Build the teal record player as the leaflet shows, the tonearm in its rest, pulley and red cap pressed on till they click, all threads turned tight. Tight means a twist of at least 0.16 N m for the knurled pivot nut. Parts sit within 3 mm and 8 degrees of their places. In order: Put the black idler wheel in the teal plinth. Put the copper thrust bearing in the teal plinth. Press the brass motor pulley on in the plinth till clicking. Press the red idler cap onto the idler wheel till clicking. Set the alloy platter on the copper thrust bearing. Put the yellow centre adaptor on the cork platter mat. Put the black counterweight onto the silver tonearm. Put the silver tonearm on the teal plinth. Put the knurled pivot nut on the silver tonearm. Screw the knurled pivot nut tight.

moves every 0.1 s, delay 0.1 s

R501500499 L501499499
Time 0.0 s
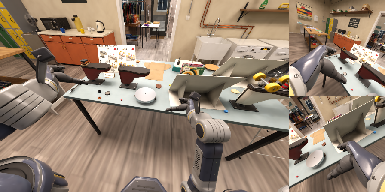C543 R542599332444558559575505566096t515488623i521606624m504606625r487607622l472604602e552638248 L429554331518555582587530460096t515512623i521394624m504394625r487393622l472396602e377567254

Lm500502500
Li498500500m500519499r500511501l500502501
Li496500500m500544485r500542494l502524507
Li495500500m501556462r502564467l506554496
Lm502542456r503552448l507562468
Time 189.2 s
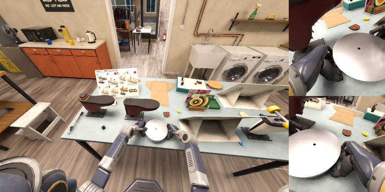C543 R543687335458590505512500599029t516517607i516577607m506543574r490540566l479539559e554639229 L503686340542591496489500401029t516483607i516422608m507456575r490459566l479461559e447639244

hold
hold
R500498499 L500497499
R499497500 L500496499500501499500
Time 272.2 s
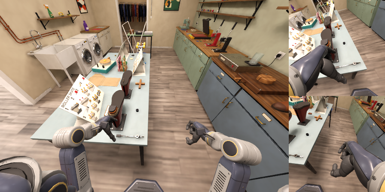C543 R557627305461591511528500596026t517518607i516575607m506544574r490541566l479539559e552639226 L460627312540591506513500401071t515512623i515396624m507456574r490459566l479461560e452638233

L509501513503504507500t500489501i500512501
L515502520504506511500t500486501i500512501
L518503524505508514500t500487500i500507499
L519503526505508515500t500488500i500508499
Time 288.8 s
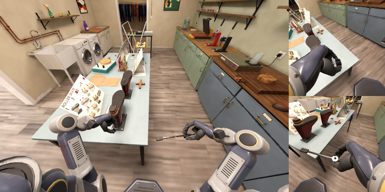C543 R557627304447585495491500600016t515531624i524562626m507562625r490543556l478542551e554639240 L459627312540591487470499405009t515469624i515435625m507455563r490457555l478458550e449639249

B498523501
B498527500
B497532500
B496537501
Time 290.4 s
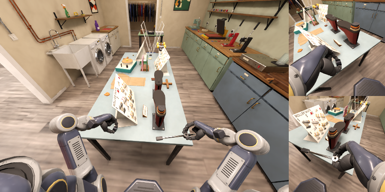C543 R557627304447585495491500600016t515531624i524562626m506562625r490543556l478542551e559639239 L459627312540591487470499405009t515469624i515435625m507455563r490457555l478458550e454639249

B494572501
B493572502
B493572502
B493571501
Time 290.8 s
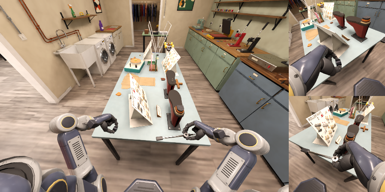C543 R557627304448585495491500600016t515531624i524562626m506562625r490543556l478542551e555639239 L460627312540591487470499405009t515469624i515435625m507455563r490457555l478458550e450639249

B493571501
B493570501
B494569502
B494567502
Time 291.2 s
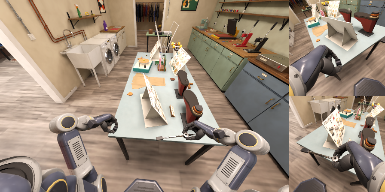C543 R557627304448585495491500600016t515531624i524562626m506562625r490543556l478542551e559639240 L460627312540591487470500405009t515469624i515435625m507455563r490457555l478458550e454639250

B494564501
B494561501
B495559501
B495556501
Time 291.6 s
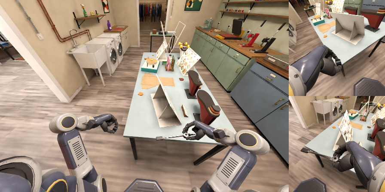C543 R557627304448585495491500600016t515531624i524562626m506562625r490543556l478542551e555639240 L460627312540591487470500405009t515469624i515435625m507455563r490457555l478458550e450639250

B495553501
B495549501
B496545501
B496541501
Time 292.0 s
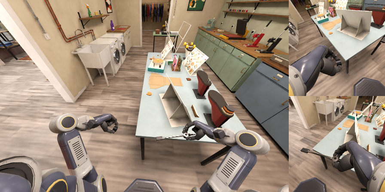C543 R558627304448585495491500600016t515531624i524562626m506562625r490543556l478542551e556639240 L460627312540591487470500405009t515469624i515435625m507455563r490457555l478458550e451639249

Rt502521493i498486495 B496537501
B497532500
B498527500
B498522500
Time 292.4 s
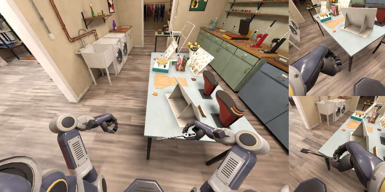C543 R558627304448585495491500600016t515530624i524561626m506562625r490543556l478542551e556639240 L460627312540590487470500405009t515469624i515435625m507455563r490457555l478458550e451639250

B498517501
B499512501
B500507500
B500503499
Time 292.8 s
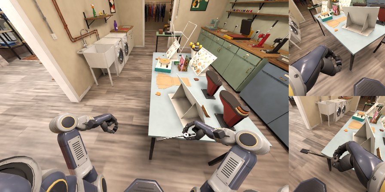C543 R558627304448585495491500600016t515530624i524561626m506562625r490543556l478542551e556639240 L460627312540591487470500405009t515469624i515435625m507455563r490457555l478458550e451639250

B502503498
B505507495
Lt501482494 B509512492
B512517489
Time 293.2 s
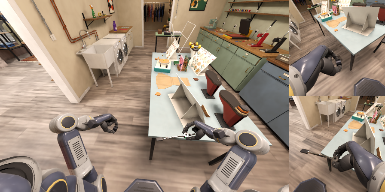C543 R557627305447585495491500600016t515530624i524561626m506562625r490543556l478542551e554639241 L459627312540591487470500405009t515469624i515435625m507455563r490457555l478458550e449639250

B515521487
B518525484
B522529480
B525533477
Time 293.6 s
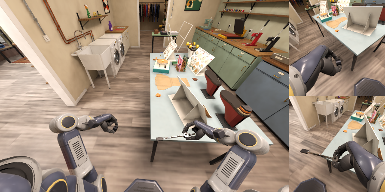C543 R557627305447585495491500600016t515530624i524561626m506562625r490543556l478542551e555639240 L459627312540591487470500405009t514469624i515435625m507455563r490457555l478458550e450639250

B527536475
B529540473
B532543471
B535546469
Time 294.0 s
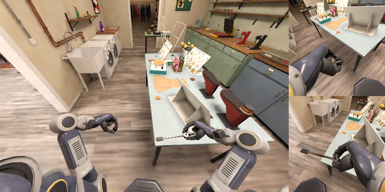C543 R557627305447585495491500600016t515530624i524561626m506562625r490543556l478542551e556639239 L459627312540591487470499405009t514469624i515435625m507455563r490457555l478458550e452639247

B537548468
B539551466
B540553464
B542555462
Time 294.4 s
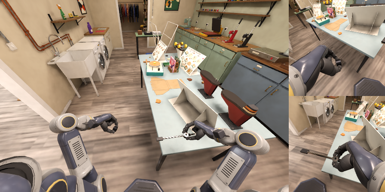C543 R557627305447585495491500600016t515530624i524561626m506562625r490543556l478542551e557639238 L459627312540591487470499405009t514469624i515435625m507455563r490457555l478458550e452639247

B543556462
B544557461
B544558461
B544558460
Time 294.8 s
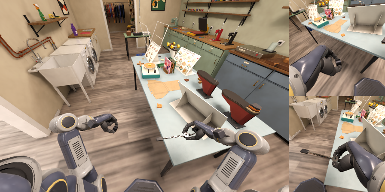C543 R557627305447585495491500600016t515530624i524561626m506562625r490543556l478542551e555639240 L460627312540591487470499405009t514469624i515435625m507455563r490457555l478458550e450639250

B545558460
B545558460
B544557461
B543556462
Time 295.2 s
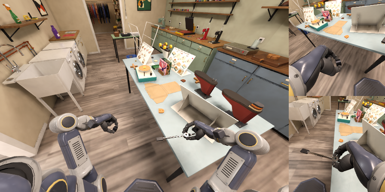C543 R557627304448585495491500600016t515530624i524561626m506562625r490543556l478542551e555639240 L460627312540591487470499405009t514469624i515435625m507455563r490457555l478458550e450639250

B542555463
B541554463
B539552465
B537549466
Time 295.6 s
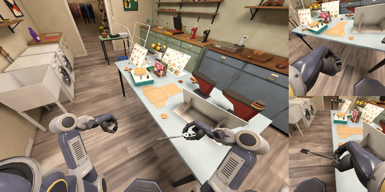C543 R557627304448585495491500600016t515530624i524561626m506562625r490543556l478542551e555639240 L460627312540591487470499405009t514469624i515435625m507455563r490457555l478458550e450639249

B536547468
B534544470
B531541472
B528538475
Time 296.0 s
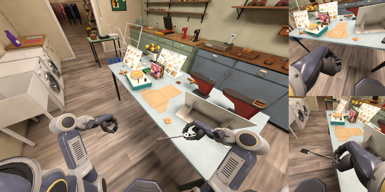C543 R558627304448585495491500600016t515530624i524561626m506562625r490543556l478542551e557639238 L460627312540591487470499405009t514469624i515435625m507455563r490457555l478458550e452639247

B525534477
B522530480
B519526482
B516522485
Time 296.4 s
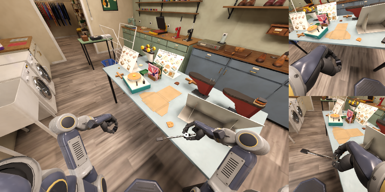C543 R558627304448585495491500600016t515530624i524561626m506562625r490543556l478542551e555639239 L460627312540591487470499405009t514469624i515435625m507455563r490457555l478458550e451639249

B513518488
B510514491
Lt503482494 B507509494
Rt504521493m499490496 B504505497
